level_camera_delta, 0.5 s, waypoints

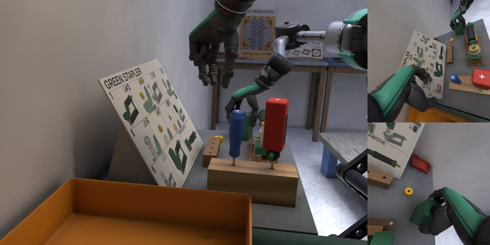R 199 326 1177, 0 100 0, -87 0 50, 62, tips 15 8 125, 21 85 126, 4 85 126, -13 85 122, -28 81 110. L 68 117 722, -2 99 -10, 43 -8 -90, 43, tips 15 -18 124, 24 -76 125, 6 -76 125, -10 -40 66, -21 -39 60. Base. Camera 1186, 1 27 96, 100 -2 0

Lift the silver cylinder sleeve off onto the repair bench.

R499483500500500500515t500493500i500508500m500508500r500508500l500513498 L500500500500500500501t500500500i500500500m500500500l500500500
